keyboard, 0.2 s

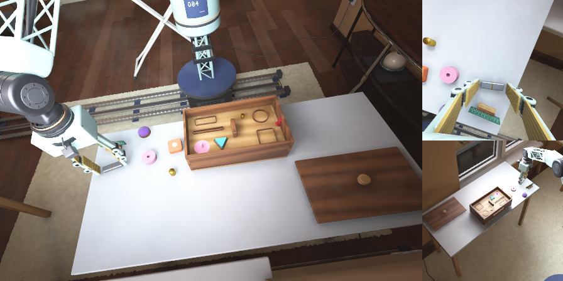R -418 590 300, 0 100 1, -94 0 -34, 83. Camera 1363, -9 84 53, 99 10 0

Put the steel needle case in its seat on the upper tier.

> f2 x20
